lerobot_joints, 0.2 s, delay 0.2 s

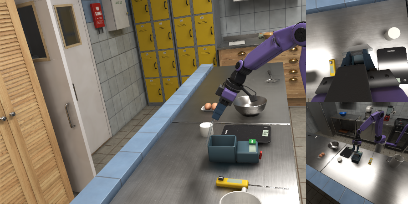R joints 24 13 10 113 35 37 -66, 487 -238 196, 53 4 -85, 7 -100 0, 36. Camera 269 783 634, 41 -85 -32, -91 -38 -16
{"j1.pos": 24.0, "j2.pos": 13.3, "j3.pos": 9.7, "j4.pos": 113.2, "j5.pos": 35.0, "j6.pos": 37.3, "j7.pos": -65.8, "grip.pos": 38}

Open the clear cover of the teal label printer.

{"j1.pos": 20.2, "j2.pos": 12.4, "j3.pos": 17.6, "j4.pos": 100.8, "j5.pos": 28.0, "j6.pos": 39.7, "j7.pos": -54.8, "grip.pos": 33}
